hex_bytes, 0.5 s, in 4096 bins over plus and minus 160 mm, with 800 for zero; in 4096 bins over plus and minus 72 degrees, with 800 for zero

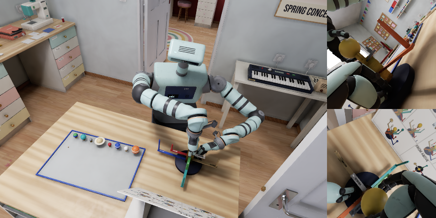R 185 735 571, 13 82 56, -18 58 -80, 57, tips 13 4 105, 20 74 105, 6 74 105. L 235 861 599, -49 83 -25, 75 55 37, 0, tips 12 -38 99, 21 -40 105, 4 -40 103. Base. Camera 888, 4 67 74, 100 -7 0

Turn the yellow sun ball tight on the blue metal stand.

8287FB8017FE4442C84A0800800800800800800800800800800800800800800800FFF800800800800800800800800800800800800
